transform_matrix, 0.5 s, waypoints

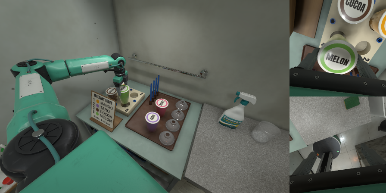R 489 -306 450, 0 0 -100, 0 -100 0, 110. L 499 574 191, 0 -1 -100, 94 35 0, 88. Base. Head 40 42. Camera 119 56 691, 57 48 -67, 64 -77 0
right matrix: 1.000 0.000 -0.002 0.489 0.000 -1.000 0.000 -0.306 -0.002 0.000 -1.000 0.450; gripper: 0.110
left matrix: -0.354 0.935 0.002 0.499 0.935 0.354 -0.011 0.574 -0.011 -0.002 -1.000 0.191; gripper: 0.088
base: 0.000 0.000 0.000
head: 0.700 0.733

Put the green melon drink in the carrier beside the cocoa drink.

right matrix: 1.000 0.000 -0.001 0.488 0.000 -1.000 0.001 -0.307 -0.001 -0.001 -1.000 0.450
left matrix: -0.353 0.936 0.001 0.499 0.936 0.353 0.000 0.574 0.000 0.001 -1.000 0.185; gripper: 0.083
base: 0.000 0.000 -0.001
